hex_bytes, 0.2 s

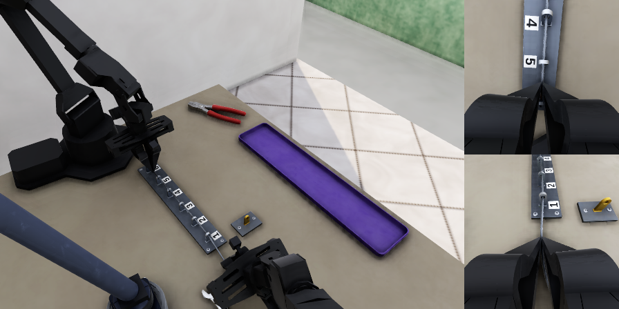R -6 653 380, -39 74 55, 79 -4 61, 1. L -193 641 630, 11 99 -12, -79 1 -62, 1. Camera 671, 0 69 72, 100 0 0

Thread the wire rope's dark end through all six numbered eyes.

800800800800800800FFF800800800800800800FFF
